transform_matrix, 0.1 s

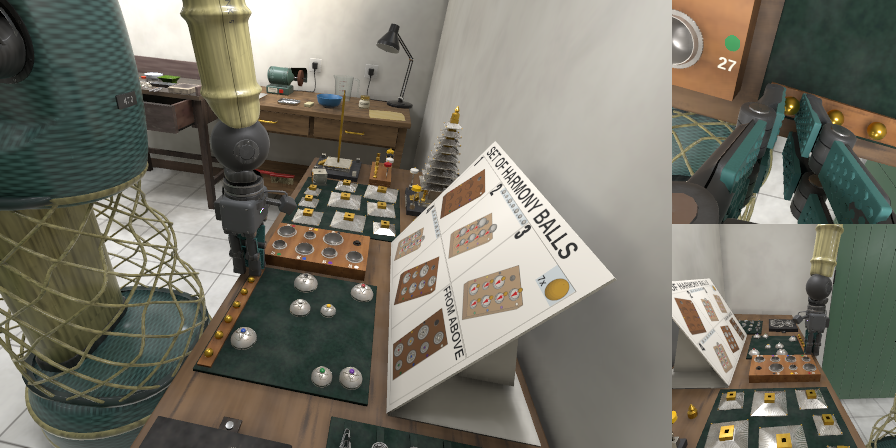R 526 -213 28, 1 0 -100, -5 -100 0, 11. Camera 705 -696 429, -4 86 -52, 99 10 8
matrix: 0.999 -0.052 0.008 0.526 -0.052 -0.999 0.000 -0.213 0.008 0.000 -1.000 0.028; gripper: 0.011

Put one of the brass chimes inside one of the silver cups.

matrix: 0.999 -0.051 0.008 0.526 -0.050 -0.999 -0.002 -0.212 0.008 0.001 -1.000 0.032; gripper: 0.008
